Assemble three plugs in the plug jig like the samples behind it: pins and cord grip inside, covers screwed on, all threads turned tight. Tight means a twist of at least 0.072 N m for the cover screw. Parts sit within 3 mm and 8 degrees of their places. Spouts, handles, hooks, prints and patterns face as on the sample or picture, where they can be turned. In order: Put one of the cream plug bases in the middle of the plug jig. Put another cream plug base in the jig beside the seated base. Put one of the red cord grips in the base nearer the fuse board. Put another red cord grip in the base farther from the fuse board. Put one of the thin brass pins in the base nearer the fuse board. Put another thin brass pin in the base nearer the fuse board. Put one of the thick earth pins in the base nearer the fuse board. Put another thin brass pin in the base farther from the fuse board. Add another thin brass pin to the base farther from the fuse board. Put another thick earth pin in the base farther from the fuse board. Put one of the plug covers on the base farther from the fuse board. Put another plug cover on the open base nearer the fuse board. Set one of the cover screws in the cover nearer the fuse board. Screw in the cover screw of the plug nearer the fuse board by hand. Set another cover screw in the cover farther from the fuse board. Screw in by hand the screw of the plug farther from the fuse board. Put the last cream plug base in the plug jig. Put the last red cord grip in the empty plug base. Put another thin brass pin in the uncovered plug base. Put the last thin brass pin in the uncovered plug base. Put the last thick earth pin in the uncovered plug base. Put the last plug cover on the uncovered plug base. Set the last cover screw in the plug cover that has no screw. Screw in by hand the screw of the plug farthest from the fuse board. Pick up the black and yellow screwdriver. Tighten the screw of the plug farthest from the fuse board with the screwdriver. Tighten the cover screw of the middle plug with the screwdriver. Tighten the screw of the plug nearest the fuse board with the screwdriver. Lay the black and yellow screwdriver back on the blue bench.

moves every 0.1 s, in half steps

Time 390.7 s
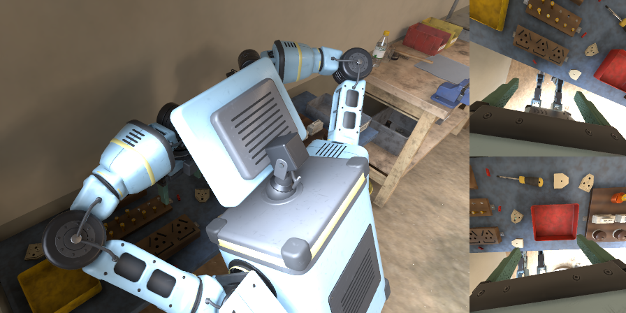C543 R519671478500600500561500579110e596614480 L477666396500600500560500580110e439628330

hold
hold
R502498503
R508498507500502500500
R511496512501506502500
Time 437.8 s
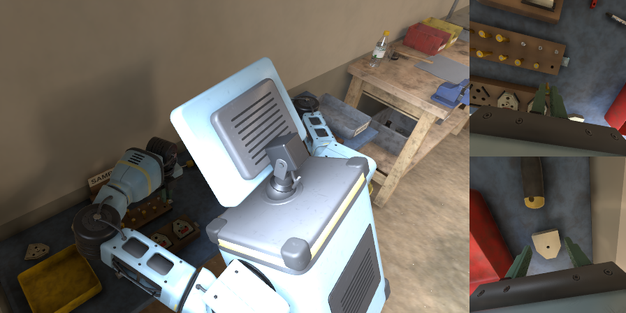C543 R501735518500600500433500574065e576674504 L460719429500600501574500567010e434660355

L549492413e481480444
L547498420
L541502432
L526510455
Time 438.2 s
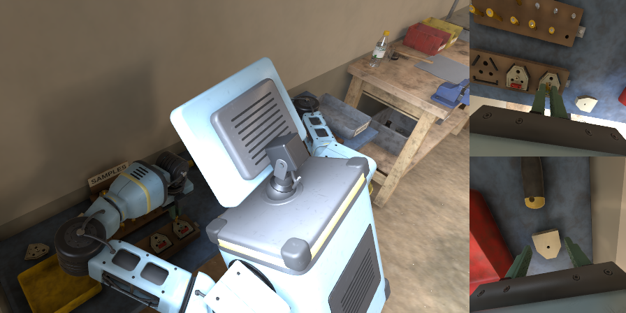C543 R501735518500600500433500574065e576674504 L469718411500600501574500567010e431657344

L513516478
hold
hold
L500500500
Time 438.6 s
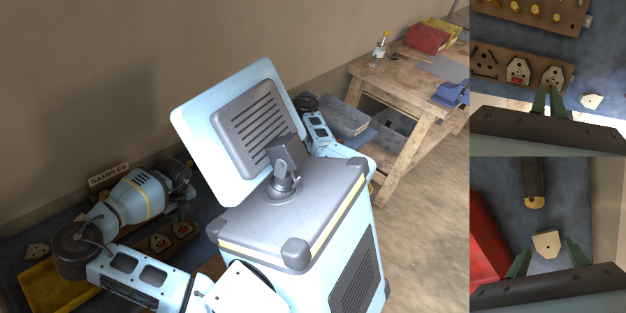C543 R501735518500600500433500574065e576674504 L471720408500600500574500567010e430658342

hold
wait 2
L500508500
L500516500503500500500
L500522500
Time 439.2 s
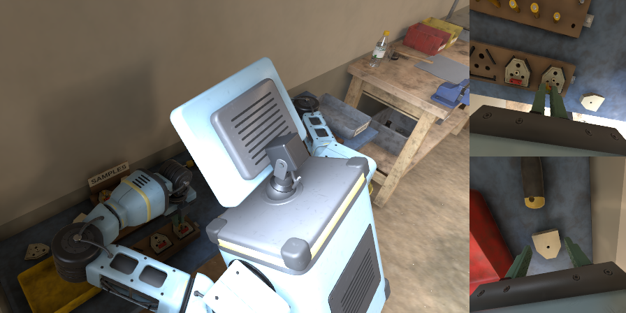C543 R501735518500600500433500574065e576674504 L471722408500600501574499567010e430659342

L499526498
L500530500
L500530500
L500524500
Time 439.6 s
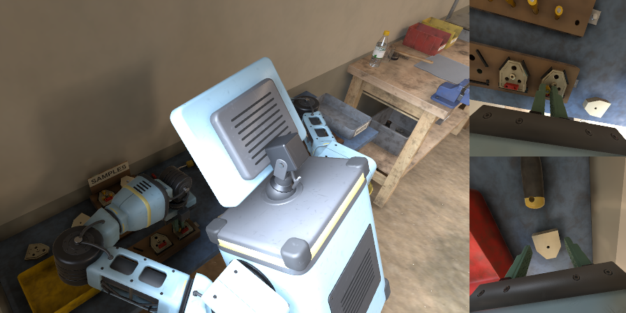C543 R501735518500600500433500574065e576674504 L471728408500600501574499567010e429663342

L500518500
L500510500
hold
hold
L500502500500500500510
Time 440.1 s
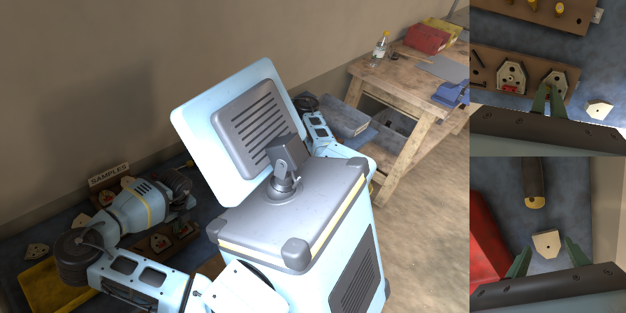C543 R501735518500600500433500574065e576674504 L471730408500600501574499567010e429664343

L500502500500500500505
hold
hold
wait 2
L500486500
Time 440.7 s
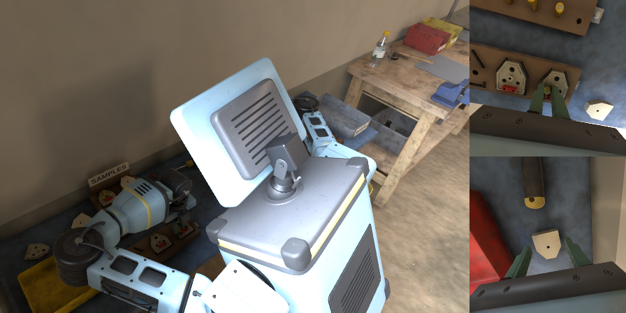C543 R501735518500600500433500574065e576674504 L471730408500600501574499567015e429664343

L495474504
L474470525
L447476550500500500506e505488514
L429488566e510496530
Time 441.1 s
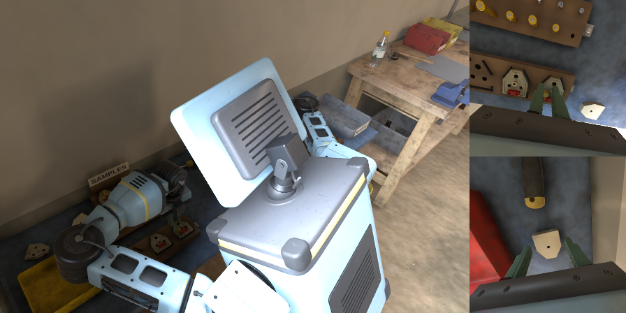C543 R501735518500600500433500574065e576674504 L465724414500600501574499567020e430662344

L421498572497500500500e513504540
L425504569e514510542
L433508563e514512539
L456516541e510512527
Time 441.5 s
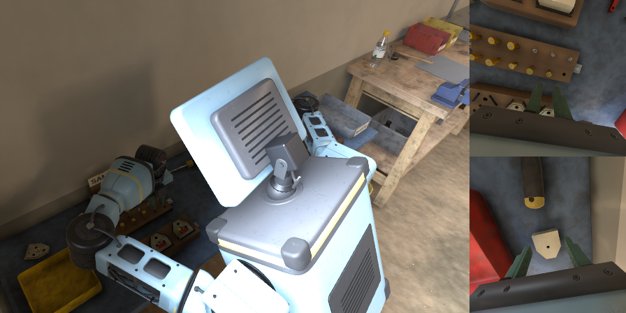C543 R501735518500600500433500574065e576674504 L449725429500600500574500567021e433663353

L480522517
L494514505
L498506501
hold
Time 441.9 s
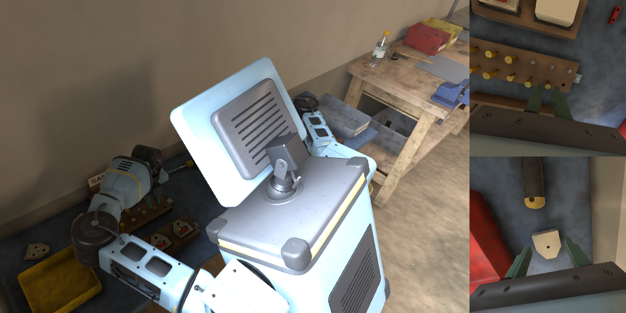C543 R501735518500600500433500574065e576673504 L447728431500600500574500567021e434665354

hold
hold
L500510500
L498518501
L498524501
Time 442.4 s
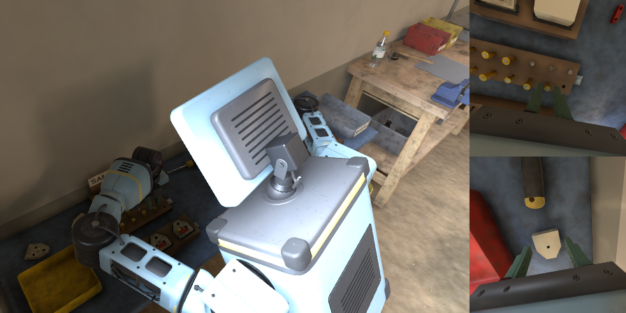C543 R501735518500600500433500574065e576673504 L447730431500600500574500567021e434666355

L500522500
L500514500
hold
hold
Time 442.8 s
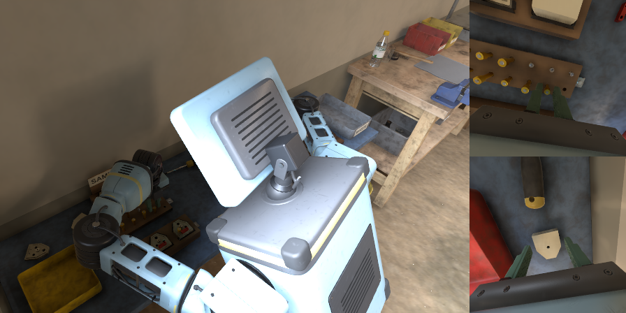C543 R501735518500600500433500574065e576673504 L447733431500600500574500567021e434668355

L500500500500500500479
hold
hold
hold
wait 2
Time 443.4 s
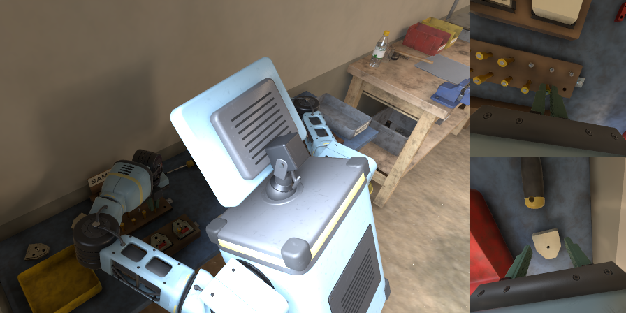C543 R501735518500600500433500574065e576673504 L447733431500600500574500567010e434668355

L500488500
L502474499
L509452496
L520438487
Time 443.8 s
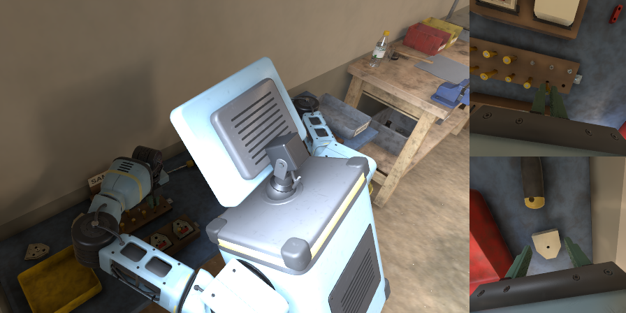C543 R501735518500600500433500574065e576674504 L447727431500600500574500567010e434665354

L544444472
L570462457
L584478449e495474476
L585490446
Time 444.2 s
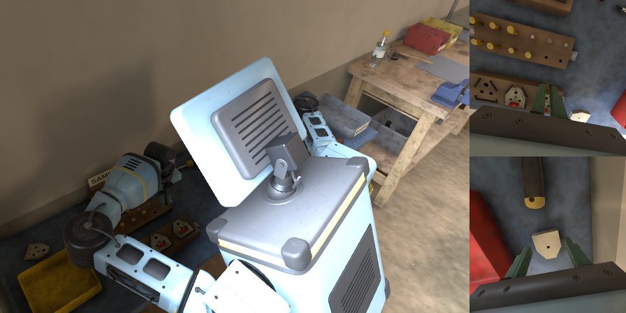C543 R501735518500600500433500574065e576673504 L458718424500600501574500567010e432659350

L580498450
L570504457
L545510474
L520514487
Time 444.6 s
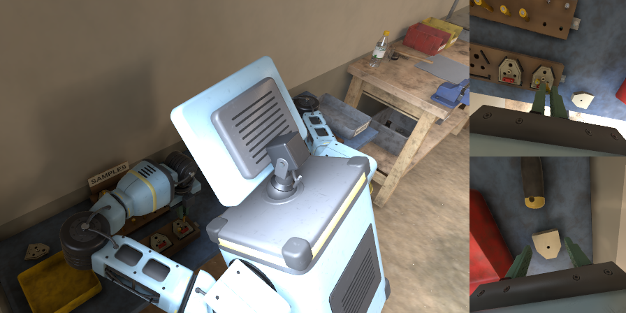C543 R501735518500600500433500574065e576673504 L475718413500600500574500567010e432657348

L506512495
hold
hold
hold
hold
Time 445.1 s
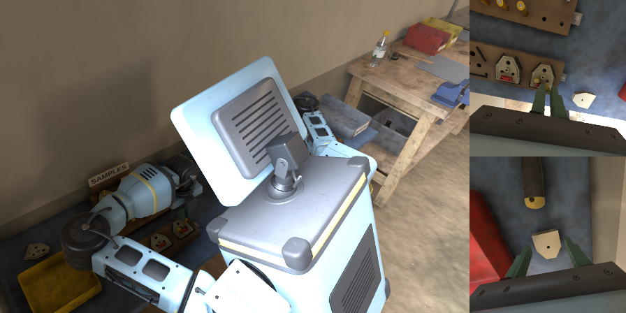C543 R501735518500600500433500574065e576673504 L476720413500600500574500567010e432658348

L500506500
L500514500
L502524499502500499500
L500528500503500500500
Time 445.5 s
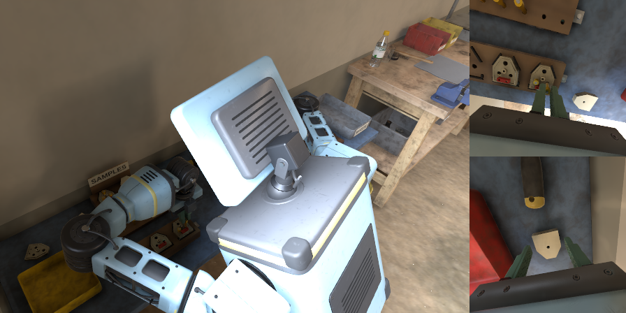C543 R501735518500600500433500574065e576673504 L476724413500600501574499567010e432660348

L500530500
L500528500
L500524500
L500518500e501504504
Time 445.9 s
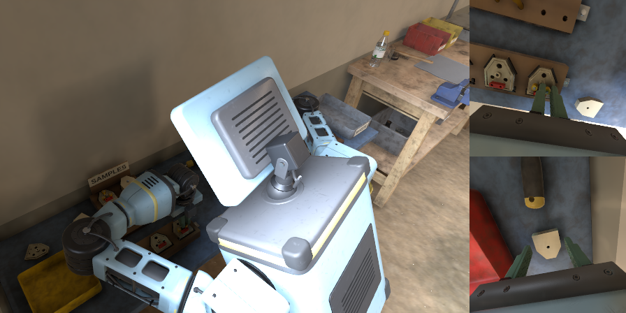C543 R501735518500600500433500574065e576673504 L476729413500600501574499567010e431664349

hold
hold
hold
hold
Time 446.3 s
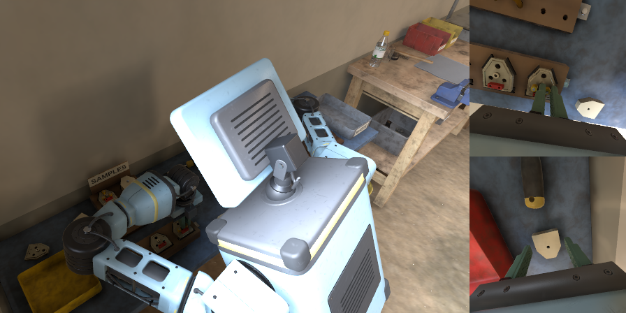C543 R501735518500600500433500574065e576674504 L476730413500600501574499567010e431663349

L500500500500500500510
L500500500500500500505
hold
hold
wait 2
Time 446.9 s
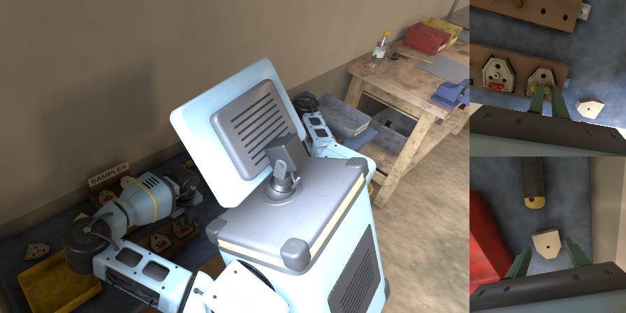C543 R501735518500600500433500574065e576674504 L476730413500600501574499567015e431663349

L500490500
L496478501
L475472506
L451472514499500498507
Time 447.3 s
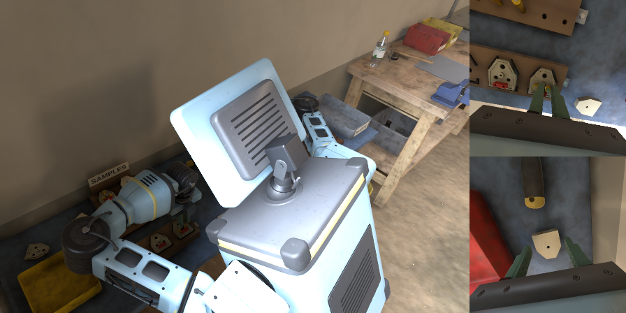C543 R501735518500600500433500574065e576674504 L473726413500600501574499567015e431662348

L427480523
L410490527
L404496529e498502494
L406498528498500501500e501498502
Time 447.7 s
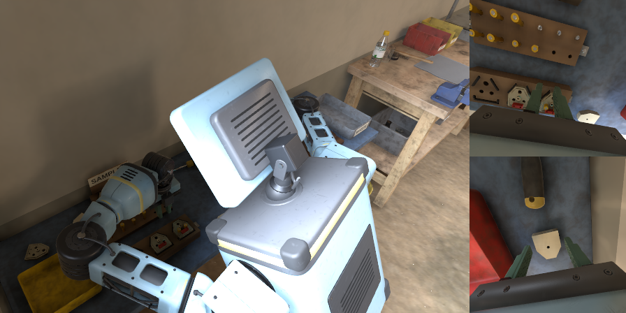C543 R501735518500600500433500574065e576674504 L458723418501600501574499567022e430662345

L415500524
L428504521
L455510514
L482516506
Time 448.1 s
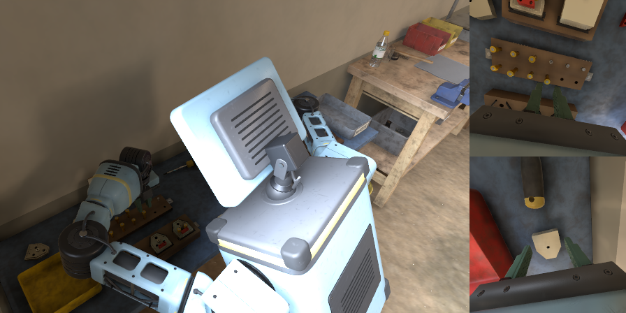C543 R501735518500600500433500574065e576674504 L441723423501600500574500567022e431663346

L497512502
hold
hold
hold
hold
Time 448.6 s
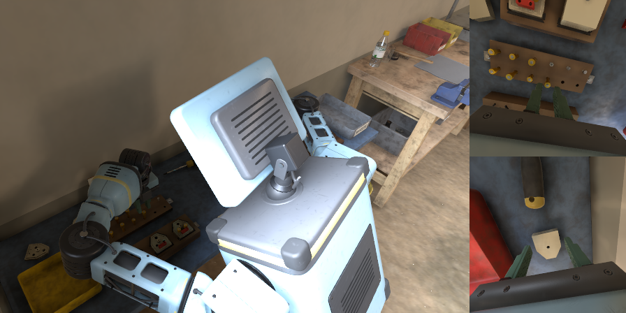C543 R501735518500600500433500574065e576674504 L440725424500600500574500567022e431664347

L500506500
L500512500
L500518500
L500522500
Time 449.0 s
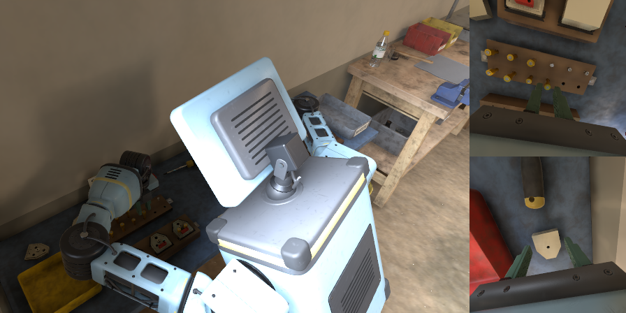C543 R501735518500600500433500574065e576674504 L440728424500600500574500567022e431665347

L500520500500498500500
L500514500
L500508500
hold
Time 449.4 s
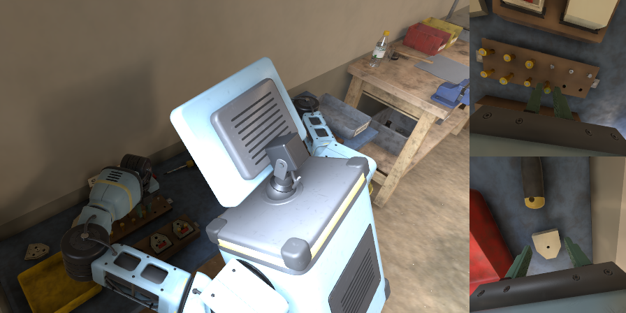C543 R501735518500600500433500574065e576674504 L440731424500600500574500568022e430667347

hold
L500500500500500500478
hold
hold
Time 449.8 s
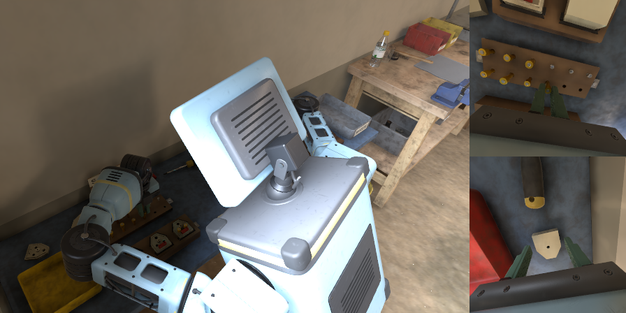C543 R501735518500600500433500574065e576674504 L440731424500600500574500568012e430667347

hold
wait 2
L500488500
L500476500
L504454499
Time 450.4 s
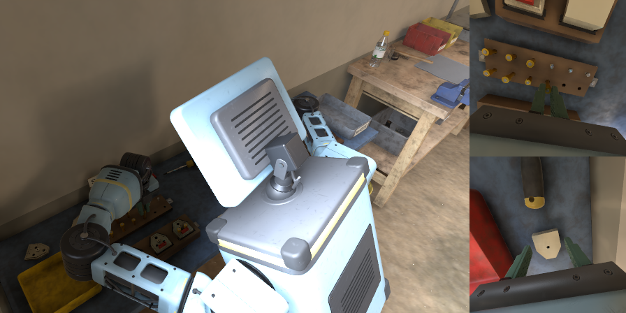C543 R501735518500600500433500574065e576674504 L440729424500600500574500568012e431666347

L516440495
L545442486
L572460479e502466493
L588476474
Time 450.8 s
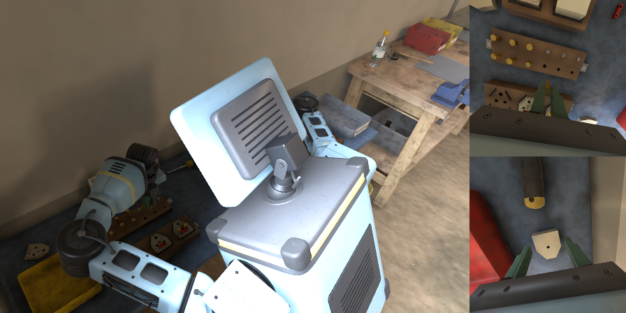C543 R501735518500600500433500574065e576674504 L449718421500600500574500568012e431659345

L592488473
L584498475
L570502480
L545508486
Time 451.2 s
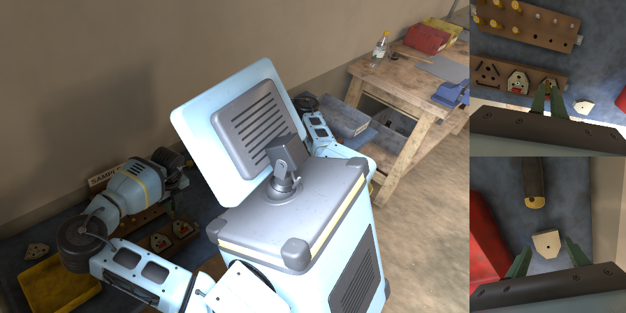C543 R501735518500600500433500574065e576674504 L467716416500600500574500568012e431657346

L522514493
L506512498
L500504500500502500500
hold
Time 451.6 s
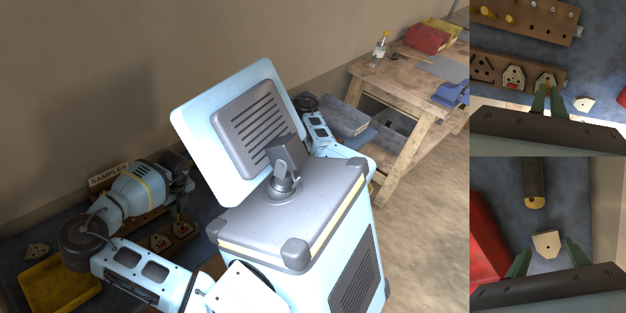C543 R501735518500600500433500574065e576674504 L470718415500600500574500567012e432658347

L500500500500500500500
hold
hold
L500510500502500499500
L499520498504500499500
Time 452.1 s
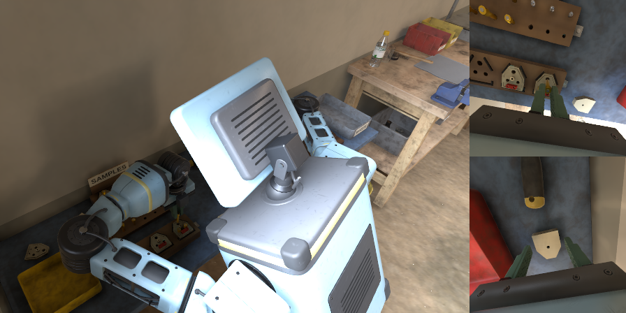C543 R501735518500600500433500574065e576674504 L470720415501600501574499567012e431658347

L499528498
L500532500
L503534500
L500534500e500510503
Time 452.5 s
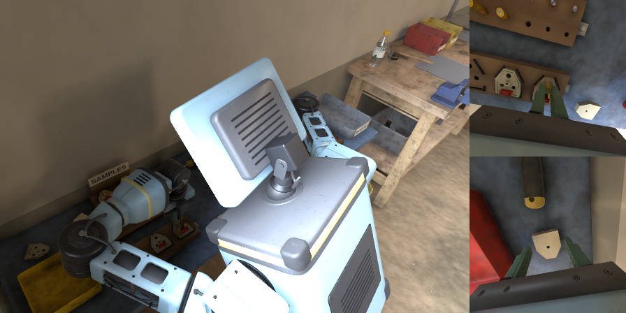C543 R501735518500600500433500574065e576674504 L470727414501600502574498567012e431662346

L500528500
L500522500
L500514500
hold
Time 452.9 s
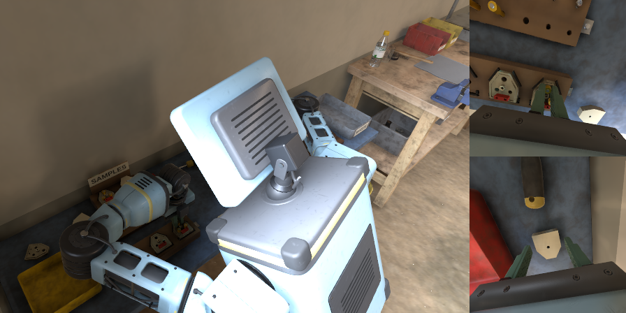C543 R501735518500600500433500574065e576674504 L470731414501600502574498567012e431664347

hold
hold
L500500500500500500510
L500500500500500500507
hold
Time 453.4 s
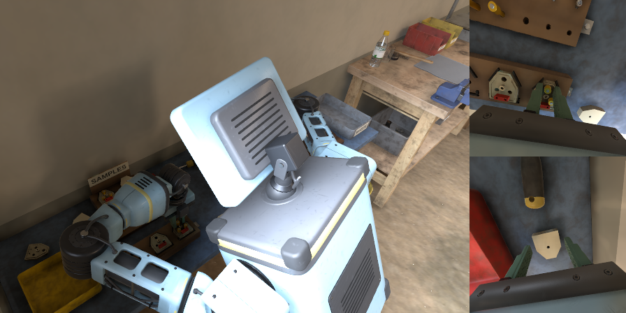C543 R501735518500600500433500574065e576674504 L469731415500600502574498567019e431664347

hold
hold
hold
L500488500
L496478501
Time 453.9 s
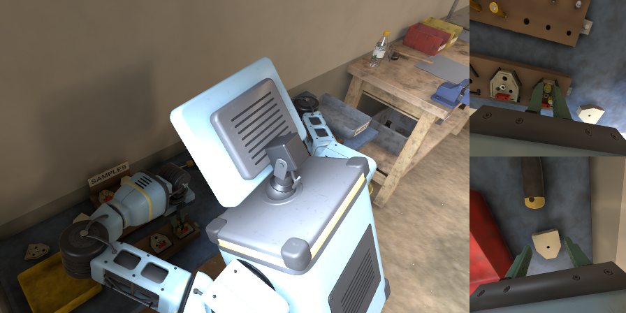C543 R501735518500600500433500574065e576674504 L469729415500600502574498567019e431663347

L474470502
L448470504500500500503
L422482506
L405494507497500500500
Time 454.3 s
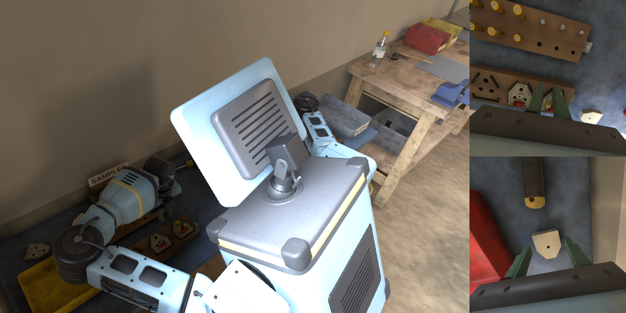C543 R501735518500600500433500574065e576674504 L459724416500600502574498567019e430662342

L400500507
L402502509
L409504506498500501500e498504494
L422508503
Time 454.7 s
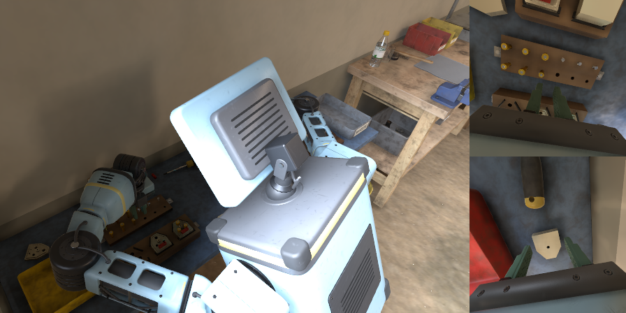C543 R501735518500600500433500574065e576674504 L438725417501600500574499567022e429663340

L452514503
L481520502
L497514502
hold
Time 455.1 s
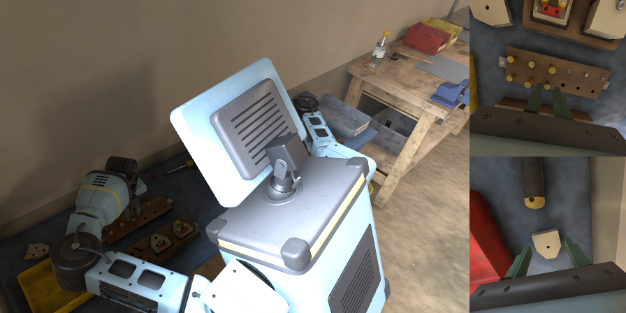C543 R501735518500600500433500574065e576674504 L432728418500600500574500567022e429665340

hold
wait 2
L500510500
L500520500
L500524500
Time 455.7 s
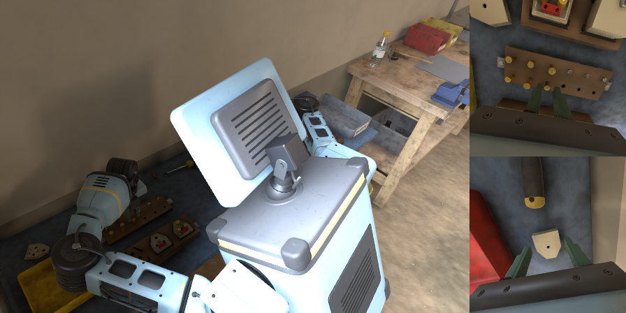C543 R501735518500600500433500574065e576674504 L432730418500600500574500567022e429666340

L500520500
hold
L500504500
hold
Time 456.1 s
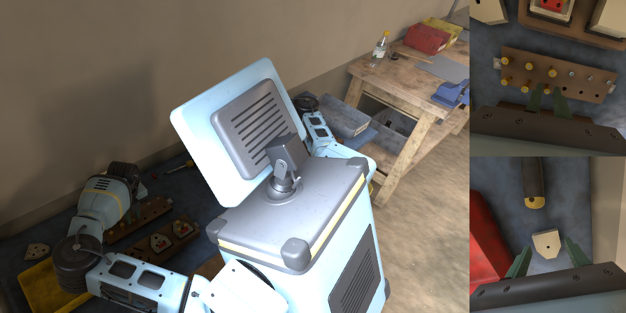C543 R501735518500600500433500574065e576674504 L432732418500600500574500567022e429668341

L500500500500500500478
hold
hold
hold
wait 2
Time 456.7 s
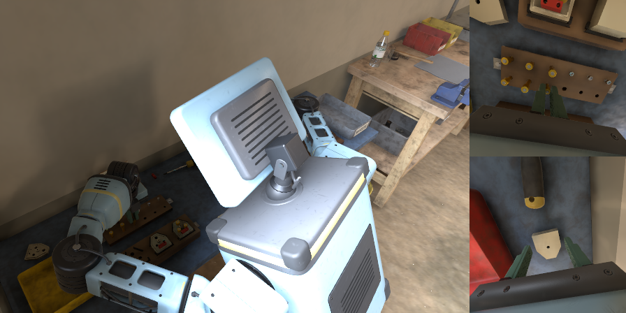C543 R501735518500600500433500574065e576674504 L432732418500600500574500567010e429668341

L500488500
L502474499
L505454494
L514440485e500464483
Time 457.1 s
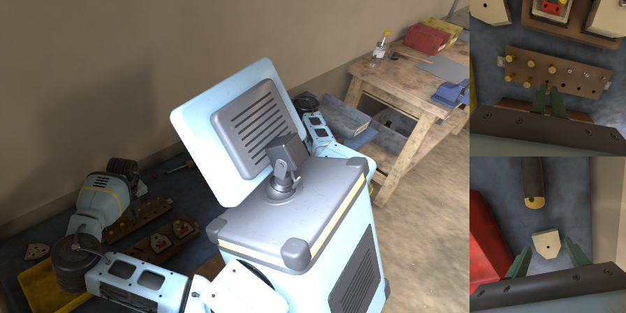C543 R501735518500600500433500574065e576674504 L432727417500600500574500567010e428665340

L535444464e498460467
L558462444
L568480434
L570492430
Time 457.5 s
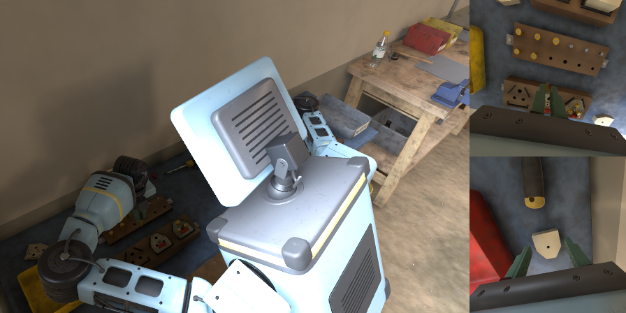C543 R501735518500600500433500574065e576673504 L443718407500600500574500567010e428659330

L565496436
L556502445
L535510464
L517514482
